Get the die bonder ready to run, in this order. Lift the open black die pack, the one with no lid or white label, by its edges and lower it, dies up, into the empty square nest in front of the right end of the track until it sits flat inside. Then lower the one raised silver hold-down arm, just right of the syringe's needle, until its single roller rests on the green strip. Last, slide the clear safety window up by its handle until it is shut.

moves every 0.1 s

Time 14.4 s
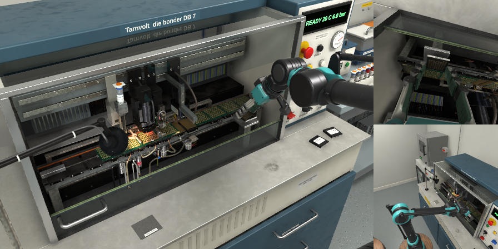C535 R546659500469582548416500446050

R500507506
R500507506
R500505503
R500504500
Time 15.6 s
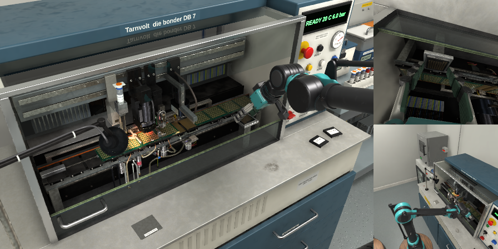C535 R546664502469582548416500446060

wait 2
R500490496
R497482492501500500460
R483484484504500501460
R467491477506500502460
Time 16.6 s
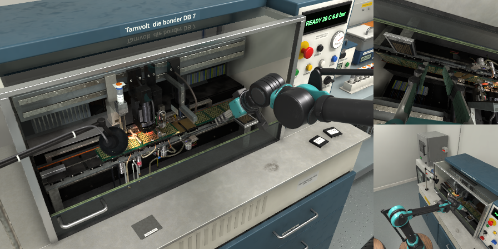C535 R526658489466573559416504447038

R452498470509498504500
R452498470508498504500
R452498470508499504500
R452498470508499504500
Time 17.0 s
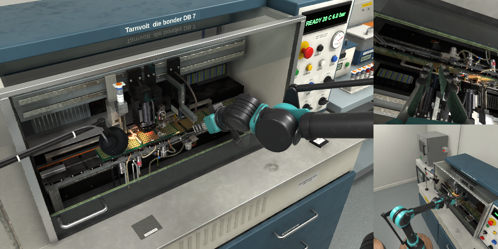C535 R503658475462562569416507447018

R452498470509499504500
R453498471509499503500
R453498473508498503500
R454499477507498503500
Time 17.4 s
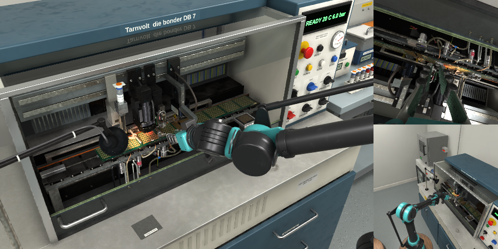C535 R485657464459552575416510447018

R456500481506499503500
R459500484505499502500
R469501489504499502500
R479500493
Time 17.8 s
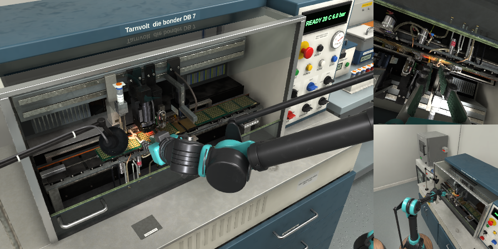C535 R465658456456543579416512447018

R490499497
R498499499500500500500
hold
hold
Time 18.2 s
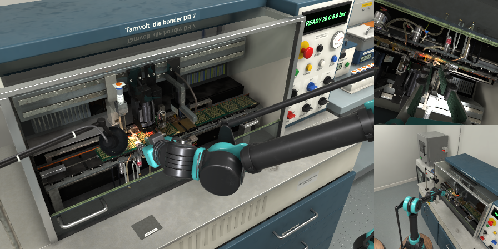C535 R462658455456542579416512447018

R501498500
hold
R502498500
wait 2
R501498500
hold
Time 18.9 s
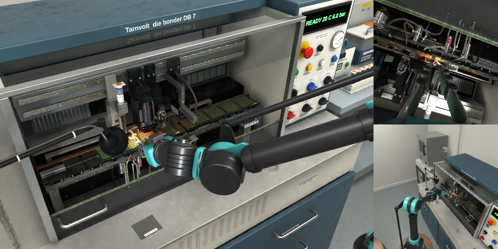C535 R463658455456542579416512447018

hold
R498501506
R495504511501500500500
R493504513
R493503512
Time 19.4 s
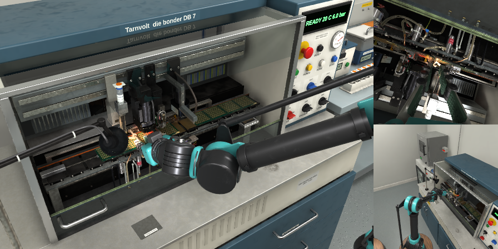C535 R461659458456542580416513447018

R494501511
R495500509
R498499505
hold
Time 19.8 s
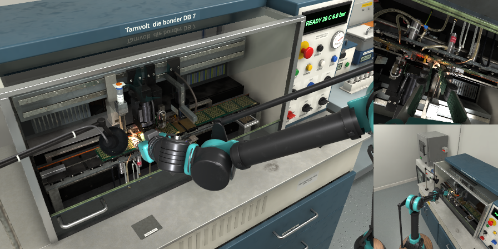C535 R458660462456542580416512447017

R501498500500500500482
hold
hold
hold
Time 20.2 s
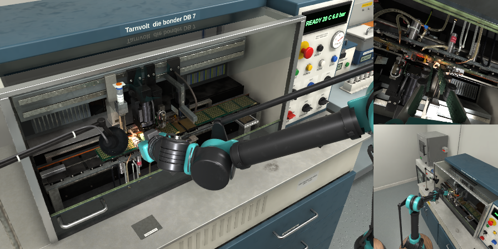C535 R458660463456542580416512447010

hold
hold
hold
hold
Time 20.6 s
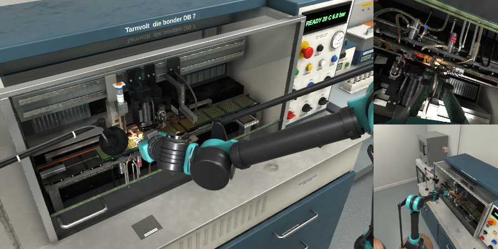C535 R458660463456542579416512447005

R501498500502500498500
R500498499505500493500
R500499499508500488500
R500499499510500485500
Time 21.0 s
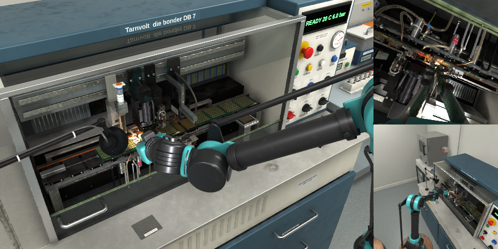C535 R458660462459541581417521448005

R500499499509500485500
R500499499509500486500
R500499499507500489510
R501499500504500493504
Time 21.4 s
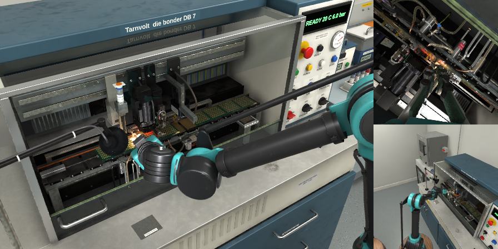C535 R457661462469537587425547453005

R501498500502500497507
hold
hold
hold
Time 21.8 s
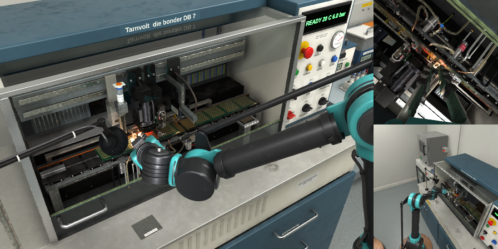C535 R457660462470536588426550454013

hold
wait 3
R506497493
R510495484500499500500
R511495476502498498500
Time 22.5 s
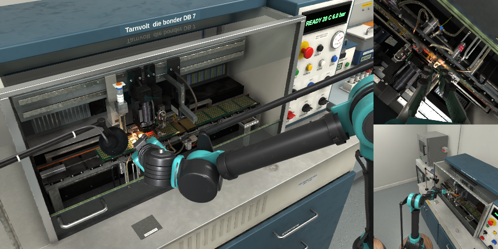C535 R459660459469536588426549454013

R508497471505498495519
R501501467508496492500
R496504465510495489500
R494506465512494488500
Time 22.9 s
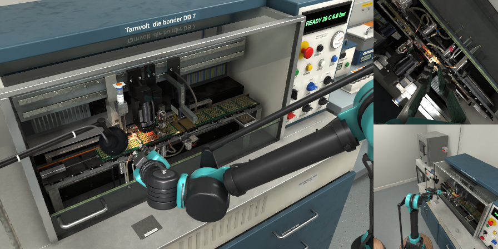C535 R460660447468531589433560455013

R492506464512494488500
R493506464512494488500
R492506465512494488500
R491507465512493488500
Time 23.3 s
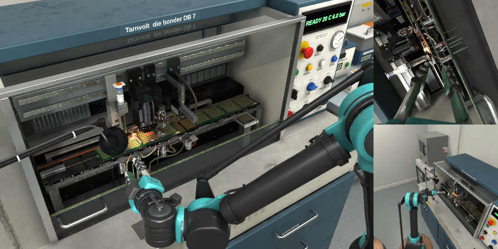C535 R456664430464520591452580464032

R489509465512493487500
R486511465512494487500
R482512466512494488500
R478514466511494488500
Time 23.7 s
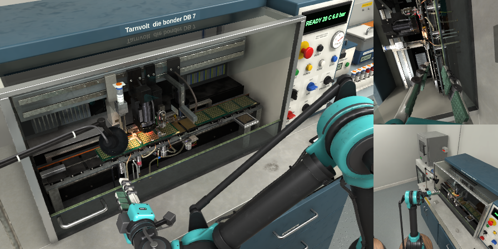C535 R450669415458510590471593476032

R474516466511494488500
R471518466512493488500
R470519468512493488500
R472517474510494489500
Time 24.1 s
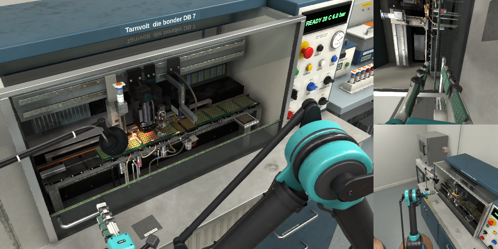C535 R437677400451503587491599492032

R474514483508495491500
R478508498505497495500
R482503512503498498500
R487500517501499499500
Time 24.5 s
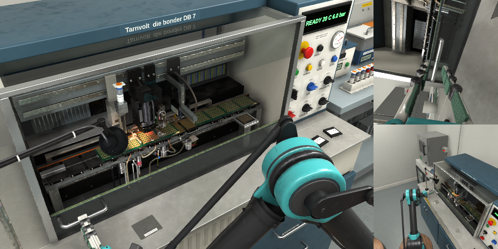C535 R427681398447499585500600500032

R491499514
R496498508
hold
hold
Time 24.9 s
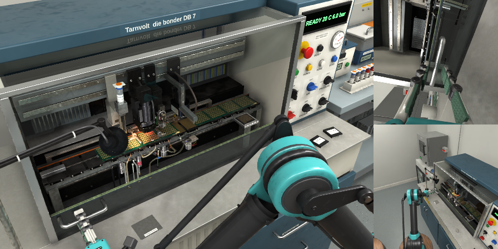C535 R424682402447500585500600501032

R501498500500500500468
hold
hold
hold
hold
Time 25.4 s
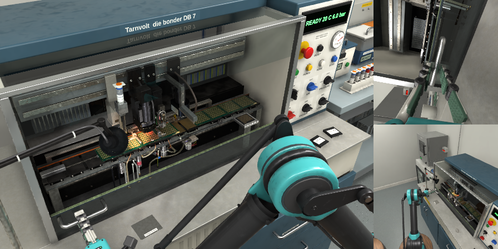C535 R424682402447500585500600500015

hold
hold
hold
hold
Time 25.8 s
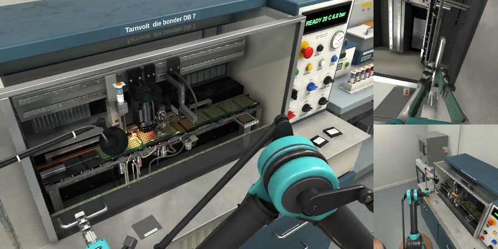C535 R424681402447500585500600500011

hold
R502489500
R502478500
R502463500
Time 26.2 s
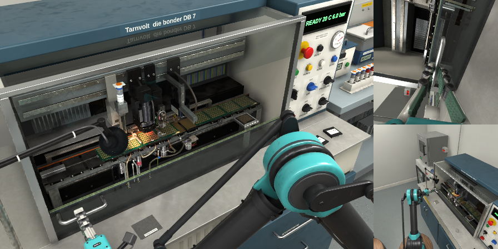C535 R424676402447500585500600500010

R502452500
R502444500
R502441500
R502441500
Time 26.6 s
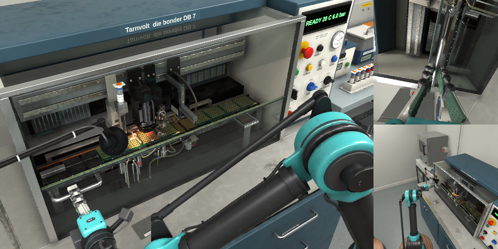C535 R424654402447500585500600500010

R502441500
R502441500
R502443500
R502451500
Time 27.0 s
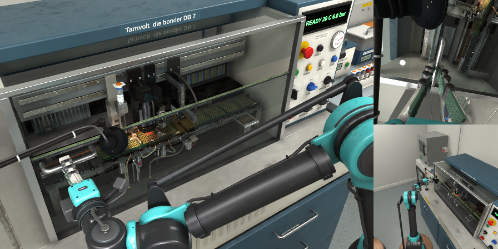C535 R424631402447501585501600499010

R502461500
R502472500
R502479500
R502487500
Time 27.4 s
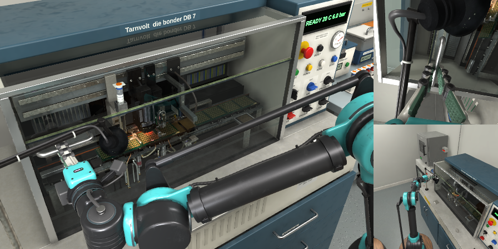C535 R424620402447501585500600500010

R502491500
R502494500
R502494500
R502495500
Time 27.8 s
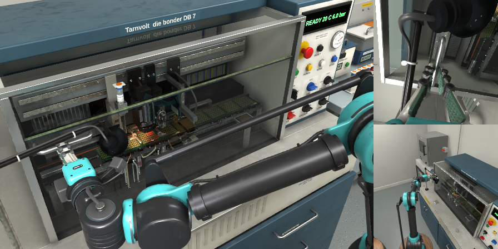C535 R424619402447501585500600500010

hold
hold
R502498500501500501510
R502498500501500501512
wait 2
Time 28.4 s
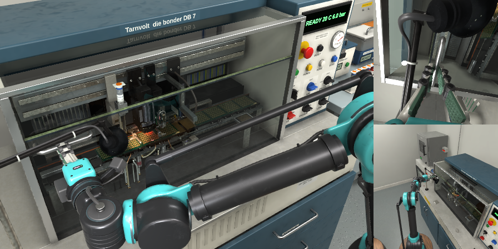C535 R424619402447500585500600500011

R502499500
hold
R501499500
R502499499
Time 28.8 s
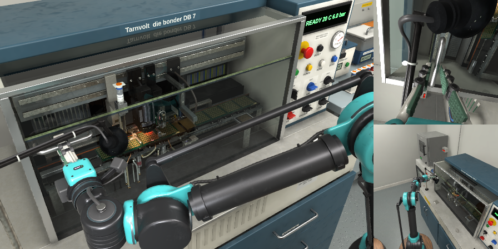C535 R425619402447500585500600500023

R507499492
R512499482
R520499470
R526499461500500500537
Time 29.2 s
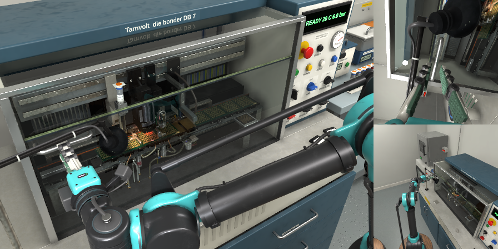C535 R428619397447499585500600500023

R529499457
R527499459
R521499469
R514499480
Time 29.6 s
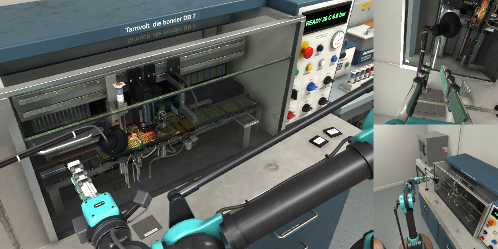C535 R439619379447499585500600501025

R507499490
hold
hold
hold
